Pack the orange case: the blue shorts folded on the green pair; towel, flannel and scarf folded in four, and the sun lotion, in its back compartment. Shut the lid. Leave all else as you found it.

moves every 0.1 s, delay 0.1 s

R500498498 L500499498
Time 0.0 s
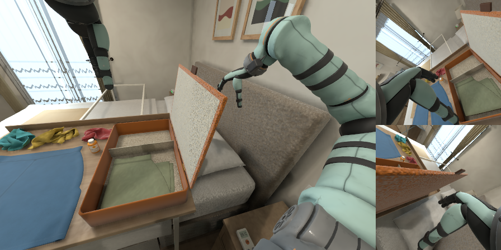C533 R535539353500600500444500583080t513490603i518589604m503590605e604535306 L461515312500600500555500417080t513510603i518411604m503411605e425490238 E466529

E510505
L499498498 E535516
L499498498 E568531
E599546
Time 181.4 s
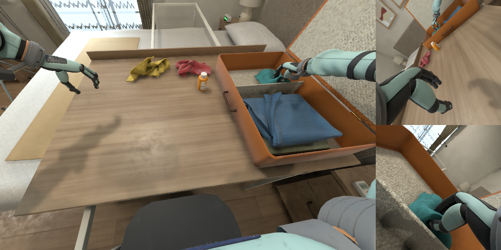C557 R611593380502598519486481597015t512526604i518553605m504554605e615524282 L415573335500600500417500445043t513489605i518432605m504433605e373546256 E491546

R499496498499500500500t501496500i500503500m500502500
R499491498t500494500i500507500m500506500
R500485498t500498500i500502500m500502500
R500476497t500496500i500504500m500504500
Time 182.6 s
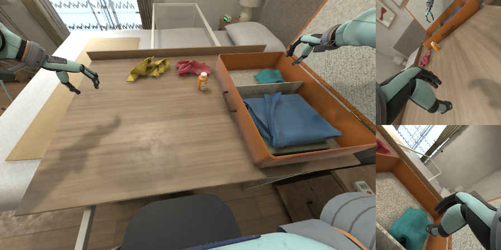C557 R606564377502597523486478596034t513516604i518563606m503563605e619518272 L415574335500600500417500445043t513489605i518432605m504432605e373546256 E491546

R492484494502500500500
R495491497
hold
hold
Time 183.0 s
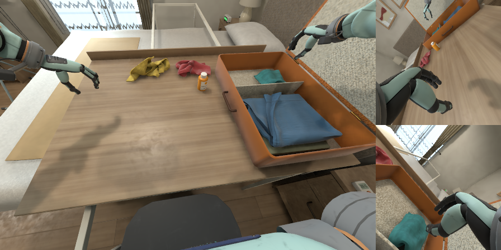C557 R603559375502597525486476596034t513516604i518563606m503563605e620517269 L415574335500600500417500445043t513489605i518432605m504433605e373546256 E491546

hold
R504505500498500500500t500499500i500501500m500501500
R508512502497500500500t500498500i500502500
R510519504495500499500m500501500
R511525505493500499500m500502500e490501518
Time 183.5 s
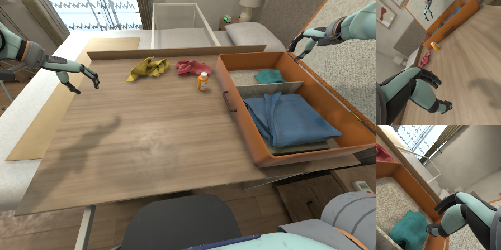C557 R605562376502597522486478597036t512515604i518564606m503564605e619517271 L415574335500600500417500445043t513489605i518432605m504432605e373546256 E491546

R510528505493500499500
R507528504493500498500t500499500i500501500
R504530501493500498500
R502528500494500499500
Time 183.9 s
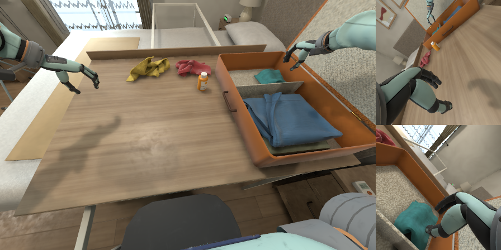C557 R610576378504599510485491598039t512514604i518565606m503565605e615520279 L415573335500600500417500445043t513489605i518432605m504433605e373546255 E491546

R500522499496500500500
R500515499498500500500
R500507499499500499500
hold
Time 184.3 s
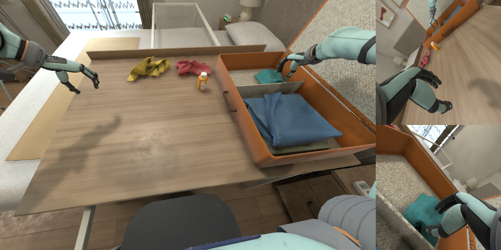C557 R610585378504600505485496599039t512514604i518565606m503565605e614522283 L415573334500600500417500445043t513489605i518432605m504432605e373546255 E491546

R499498498
hold
hold
R500501499
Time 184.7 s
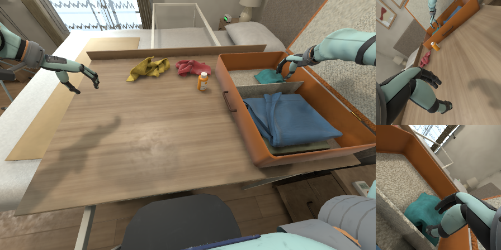C557 R610586378505600504485496599039t512514604i518565606m503565605e614522283 L415573335500600500417500445043t513489605i518432605m504432605e373546256 E491546

R500505499
R500508498499500500500
R500510499
R500511499
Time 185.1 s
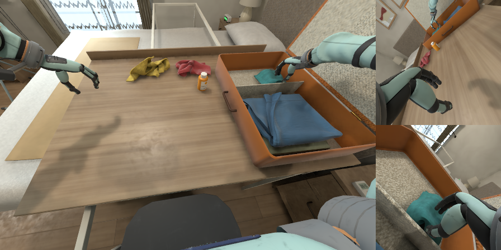C557 R610590378505600503485497599039t512514604i518565606m503565605e613524284 L415573335500600500417500445043t513489605i518432605m504433605e373546256 E491546

R500512499499500500500i500499500m500499500
R500513499
R501516500
R501511500t502495501
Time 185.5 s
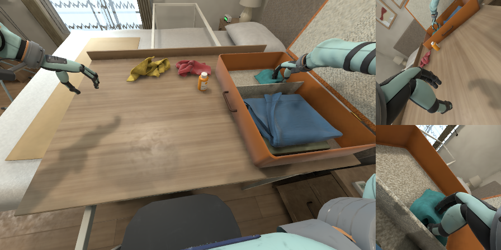C557 R610595379505600502485499599034t512518604i518565606m503565605e613527286 L415574335500600500417500445043t513489605i518432605m504433605e374546255 E491546

R500506499t501494501
R500502498t501495500
hold
hold
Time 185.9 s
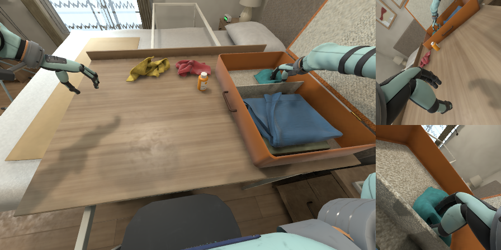C557 R610597380505600502485499599036t513515605i518564605m503564605e612527287 L415573334500600500417500445043t513489605i518432605m504433605e373546255 E491546

hold
R500500497502500500500t501500500i500498500m500498500
R500499497503500500500t500504500i500497500m500499500
R501499497503500500500t501509499i500494499m500497499e499498500
R501500497503500500500t500509499i500494499m500497500
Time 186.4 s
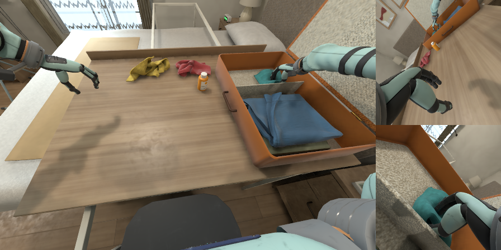C557 R610597380505600504485497599032t513518604i518562605m503563605e613527286 L415574334500600500417500445043t513489605i518432605m504433605e373546255 E491546

R500500497503500501500t500511497i500491498m500495499
R500499498502500501500t500510497i500492498m500495499
R500499499502500500500t501508498i500493499m500495499
R499499499503500500500
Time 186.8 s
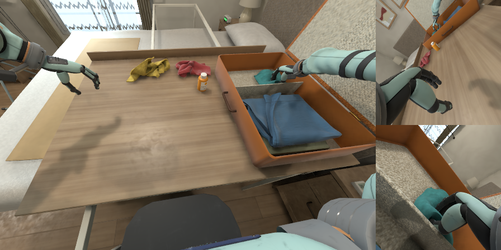C556 R610598380504600507485493599016t513528602i518555604m503559604e613527286 L415574335500600500417500445043t513489605i518432605m504433605e373546256 E491546

R499498498t501505499i499495499m500496500
R500498498502500500500i499495499
R500499498t500505499i500494499m500496500
Rt500506499
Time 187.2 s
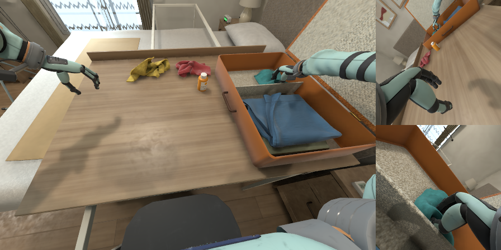C556 R610597380504599511485490598011t513531602i517553604m503555604e614527285 L415574335500600500417500445043t513489605i518432605m504432605e373546256 E491546

Ri500494498m500496499
Rt501507498i499493498
Rm501496499
Ri500493498
hold
Rt501507498m500496499
hold
Ri499493498
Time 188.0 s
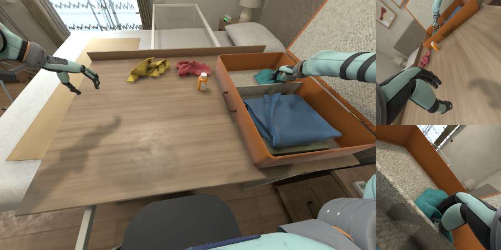C556 R610598380504599511485490598009t513531603i517552605m503554605e614527285 L415574335500600500417500445043t513489605i518432605m504432605e373546256 E491546

Ri499492498
Rt501508498
hold
Rm500495498
R500497499t501509497i500491497
R499490501
R498481504
R498472508
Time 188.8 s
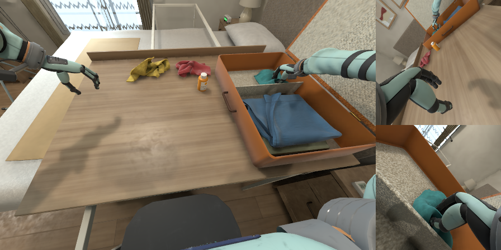C556 R610594381504599511485490598008t513532603i518551605m503553605e613526284 L415574335500600500417500445043t513489605i518432605m504433605e373546256 E491546

R497465510
R495465509500503500500
R494468508500507500500
R491472507501511500500
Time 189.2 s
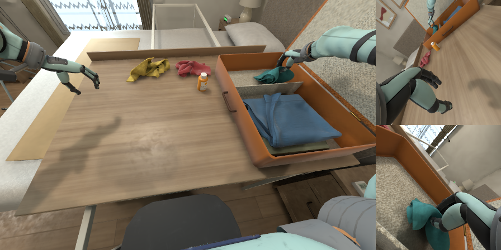C556 R608580385504599511490490599007t513532603i518551605m503553605e611522286 L415574335500600500417500445043t513489605i518432605m504433605e373546256 E491546

R489475506501514500500
R487478505500515500500e486488509
R486480503500515500500e487490508
R485484502500515500500e488493508
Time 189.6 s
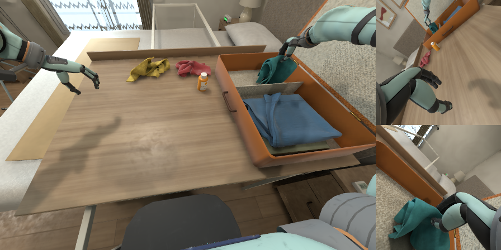C556 R604572388506599510509490599007t512532603i518551605m503553605e607516287 L415574335500600500417500445043t513489605i518432605m504433605e373546256 E491546

R486488500500515500500e488494508
R487492499501515500500e490497507
R488495498501515500500e491500508
R488497498501516500500e490501509
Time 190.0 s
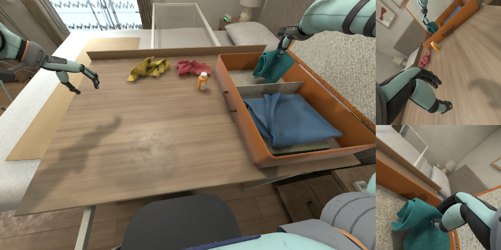C557 R598567388508599509534489593007t511532603i518551605m503553605e602513290 L415574335500600500417500445043t513489605i518432605m504433605e373546255 E491546

R489498498502516500500e489501510
R489497498502515501500
R488497498501515501500
R489497497501515500500
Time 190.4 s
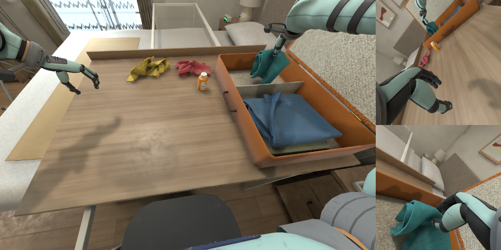C557 R593567388509599509555488583007t510532603i518550605m503553605e597512293 L415574335500600500417500445043t513489605i518432605m504432605e373546255 E491546

R489498497502515500500m500495499
R489497498502515501500e486505512
R489497498501515501500
R489499497501515501500
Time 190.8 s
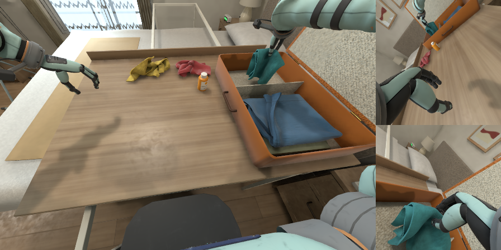C557 R589566387510599509570486570007t510532603i518550605m503552605e593512296 L415574335500600500417500445043t513489605i518432605m504433605e374546255 E491546

R489498497501515500500t504509497
R489498497501515500500
R489498497502515500500
R489498497502515500500
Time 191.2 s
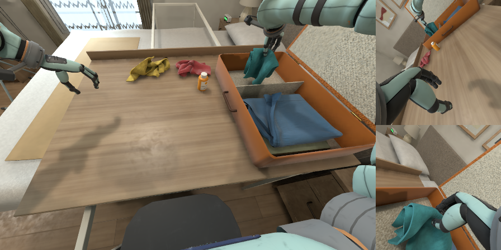C557 R583566387512599508586486549007t509532603i518550605m503552605e584512301 L415574334500600500417500445043t513489605i518432605m504433605e374546255 E491546

R489498497501515501500
R489498497501515501500e479511513
R490499497501514500500
R492499497501511500500
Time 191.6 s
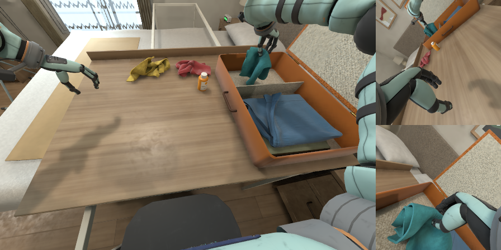C556 R578566386513599507595486528006t509532603i518550604m503552605e575514305 L415574335500600500417500445043t513489605i518432605m504432605e374546255 E491546

R494499498501508500500
hold
R500498498500501500500
hold
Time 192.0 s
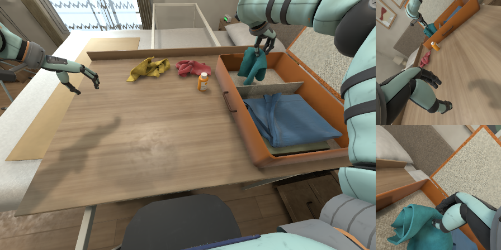C557 R577566386513599507597486521006t508532603i518549604m503552605e572515306 L415574335500600500417500445043t513489605i518432605m504433605e374546255 E491546

hold
hold
hold
R502499498
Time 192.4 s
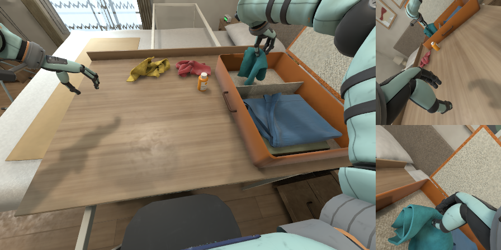C557 R576566386513599507597486521006t508532603i518549604m503552605e572515307 L415574335500600500417500445043t513489605i518432605m504432605e374546255 E491546

R503499498
hold
hold
hold
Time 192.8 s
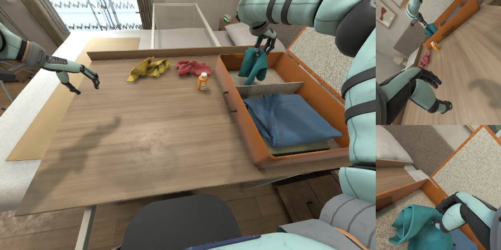C557 R577566386513599507597486521006t508532603i518549604m503552605e573515306 L415574335500600500417500445043t513489605i518432605m504432605e374546255 E491546

hold
hold
hold
hold
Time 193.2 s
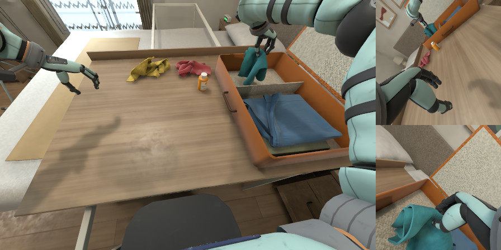C557 R577566386513599507597486521006t508532603i518549604m503552605e573515306 L415574335500600500417500445043t513489605i518432605m504433605e374546255 E491546

hold
hold
hold
hold
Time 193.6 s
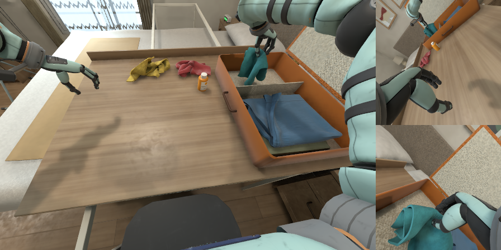C557 R577566386513599507597486521006t508532603i518549604m503552605e573515306 L415574335500600500417500445043t513489605i518432605m504433605e374546255 E491546

hold
hold
hold
hold
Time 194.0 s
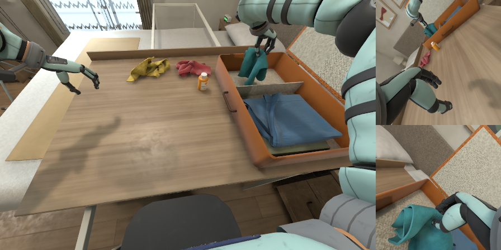C557 R577566386513599507597486521006t508532603i518549604m503552605e573515306 L415574335500600500417500445043t513489605i518432605m504433605e374546255 E491546

hold
hold
hold
hold
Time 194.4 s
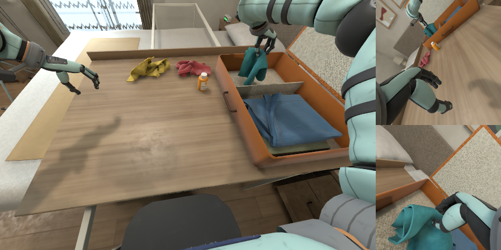C557 R577566386513599507597486521006t508532603i518549604m503552605e573515306 L415574335500600500417500445043t513489605i518432605m504433605e374546255 E491546

hold
hold
hold
R495499498
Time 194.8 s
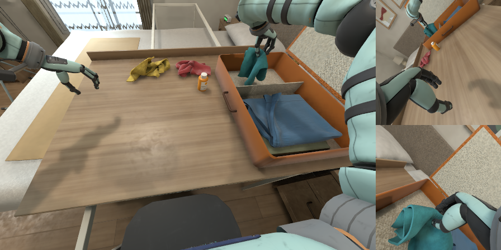C557 R577566386513599507597486521006t508532603i518549604m503552605e573515306 L415574335500600500417500445043t513489605i518432605m504433605e374546255 E491546

R489500497
R483501495
R479502495
R478505495
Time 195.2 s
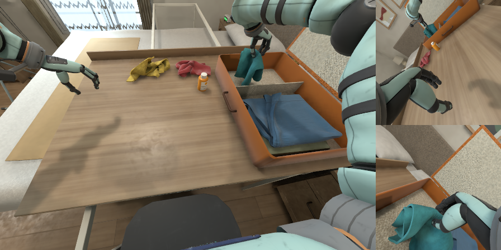C557 R570568385513599507597485521006t508532603i518549604m503552605e569515307 L415574335500600500417500445043t513489605i518432605m504432605e374546255 E491546

R480508495
R491512497
R503515498
R513514499501500501500
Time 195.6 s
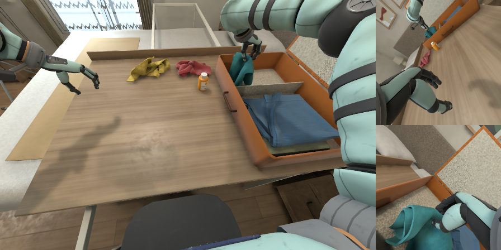C556 R565572384514599507597485522006t508532603i518549604m503552605e567516308 L415574335500600500417500445043t513489605i518432605m504432605e374546255 E491546

R519512500
R521510501501500501500
R522509501
R522509501501500501500
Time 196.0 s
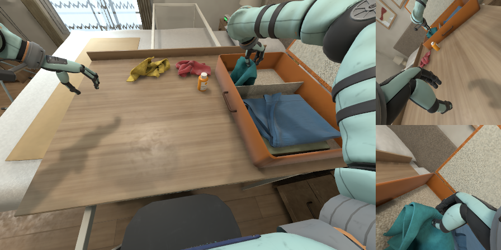C556 R574579385512599508597486521006t508532603i518549604m503552605e573520308 L415574335500600500417500445043t513489605i518432605m504432605e374546255 E491546

R523508501502500502500
R523508501501500502500
R523507501501500502500
R523507501501500503500
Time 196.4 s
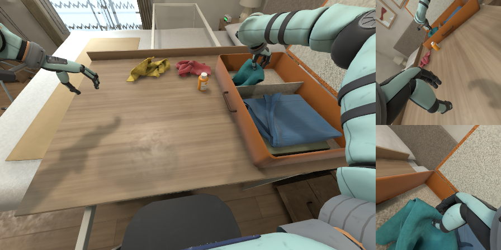C557 R582582386510599509597489521006t509532603i518549604m503552605e577521307 L415574335500600500417500445043t513489605i518432605m504433605e374546255 E491546

R522507500501500503500
R523507501502500503500
R523507501501500503500
R522507501501500503500
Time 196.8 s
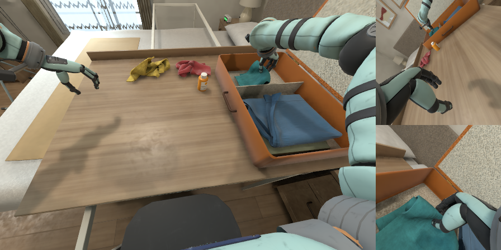C557 R593587387505599511597493521007t509532603i518549604m503552605e585525306 L415574335500600500417500445043t513489605i518432605m504433605e374546255 E491546

R522508500501500504500
R523507501501500504500e505509500
R523507501501500504500
R522506501501500504500
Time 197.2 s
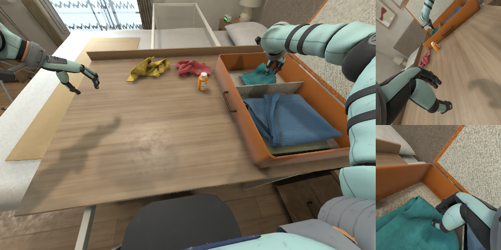C557 R603591388498599512598499521007t509531603i518549604m503552605e588528305 L415574334500600500417500445043t513489605i518432605m504432605e373546255 E491546

R523506501500500505500
R523506501500500506500t505510497
R522506500500500506500
R518504500500500505500
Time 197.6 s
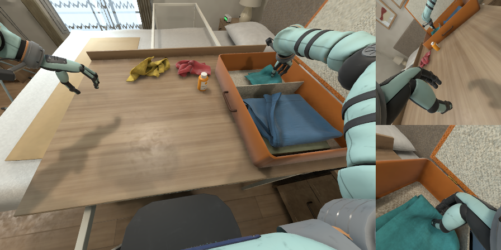C557 R613594389490599511597507521007t509531603i518549604m503552605e591534305 L415574334500600500417500445043t513489605i518432605m504433605e373546255 E491546

R512502500i499493498
R505500499501500501500
Rm500495498
hold
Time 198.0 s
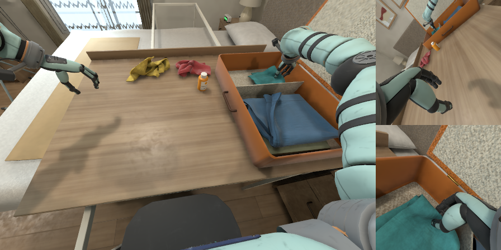C557 R616595390487598512597510521007t509531603i517549605m503551605e591536305 L415574334500600500417500445043t513489605i518432605m504433605e373546255 E491546

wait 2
R500499498
hold
R500499498
Rt505509497i500494498
R501500498t505508498i500495499m501496499
